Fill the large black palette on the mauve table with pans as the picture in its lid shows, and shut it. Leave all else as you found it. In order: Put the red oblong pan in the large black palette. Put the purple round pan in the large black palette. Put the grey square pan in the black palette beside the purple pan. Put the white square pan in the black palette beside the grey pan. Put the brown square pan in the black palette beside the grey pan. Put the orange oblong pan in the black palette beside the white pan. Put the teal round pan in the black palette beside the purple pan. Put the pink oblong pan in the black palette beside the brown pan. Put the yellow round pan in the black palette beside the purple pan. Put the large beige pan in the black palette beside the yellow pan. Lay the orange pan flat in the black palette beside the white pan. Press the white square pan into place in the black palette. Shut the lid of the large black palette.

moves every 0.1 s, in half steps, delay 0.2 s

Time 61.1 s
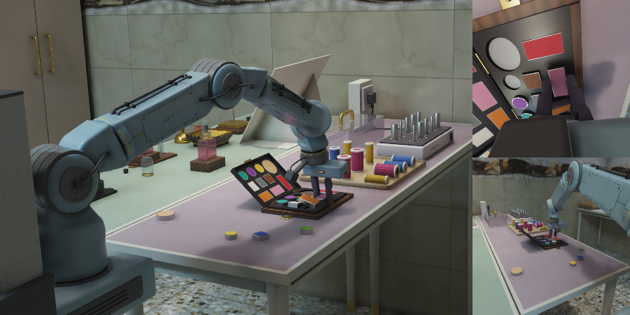C513 R545636721510598517585500448022e488553659

R500502500500500500510
R500502500500500500504
hold
hold
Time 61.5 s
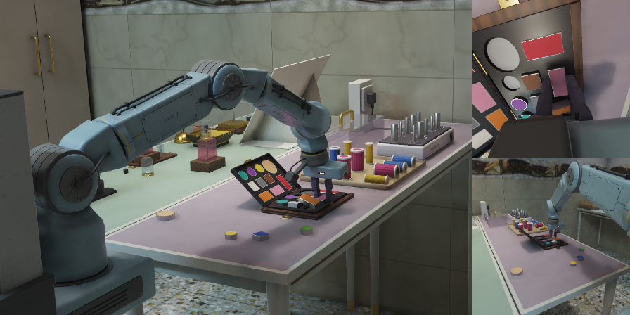C513 R545636721510598516585500448029e487554659

R500498500
R498488499
R494476495
R483462485
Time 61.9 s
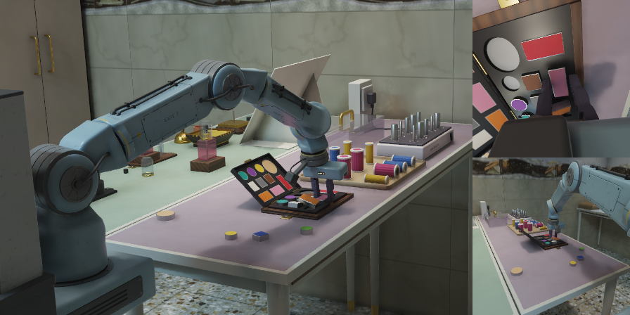C513 R545636721510598516585500448026e487553659

R471456472
R453464456
R441478444
R431488436501500498500
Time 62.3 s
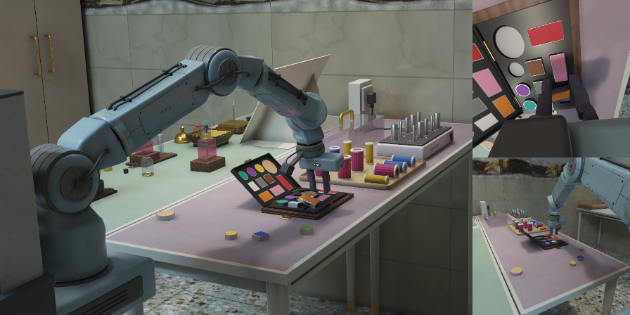C513 R540628717510598517585500448026e483539655

R428496433503500499509
R425500431
R426502429
R425502431
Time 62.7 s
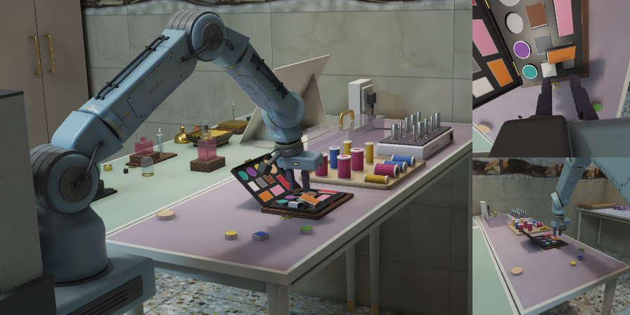C513 R523626701511598518585500448034e476521647

R423502430500500500500
R424502433
R426504434500500500500
R429510436
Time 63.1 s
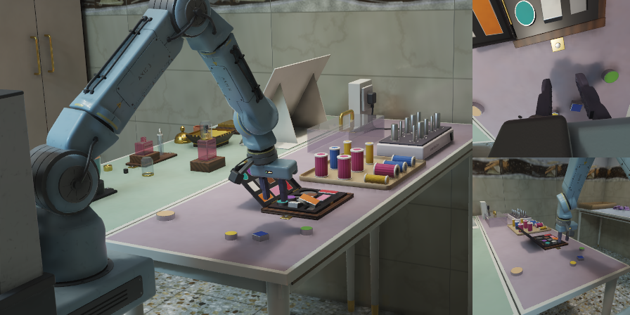C513 R509626688511598518585500448035e469510640

R433518437500500500500
R444524447
R455526460500500500500
R470522474
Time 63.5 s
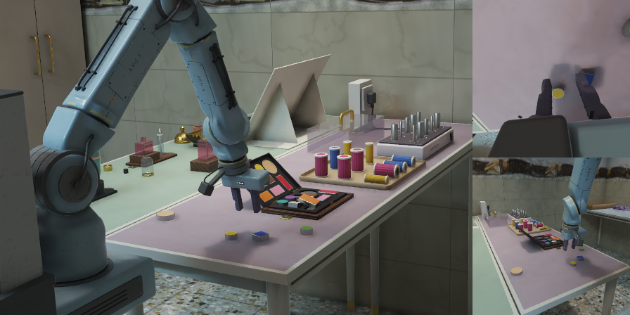C513 R494629674512597519585500448035e465505636

R481514484
R491508491
hold
hold
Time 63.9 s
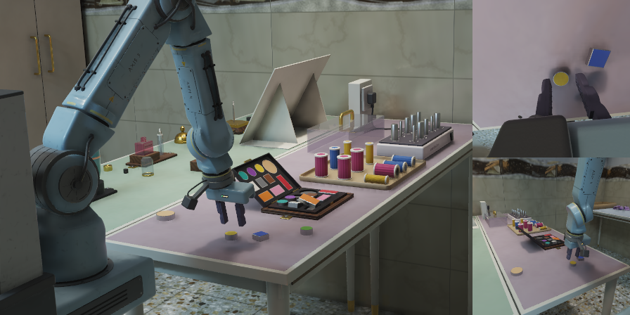C513 R488633669512597519585500447035e466506637

hold
hold
R500508500
R500518500
R500520500
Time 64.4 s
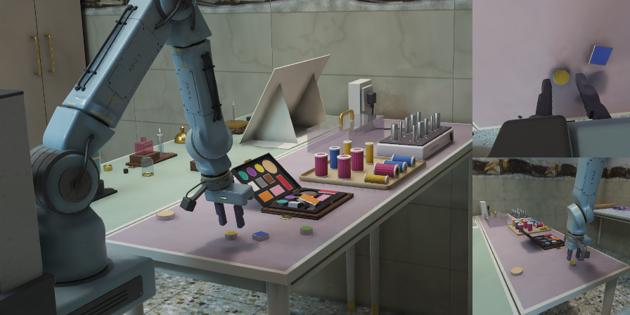C513 R488633668512597519585500448035e466506637

R500518500
R500514500
R500510500
R500504500
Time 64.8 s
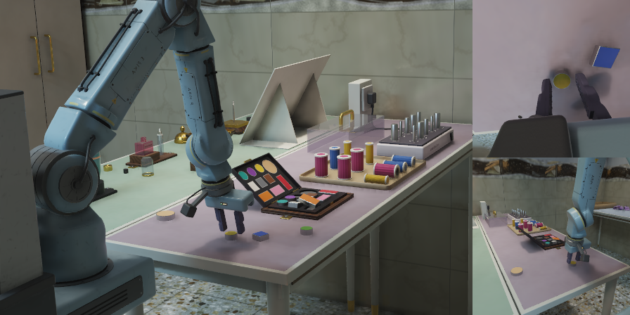C513 R488637668512598519585500447035e468509640

R500502500
R500500500500500500489
R500500500
hold
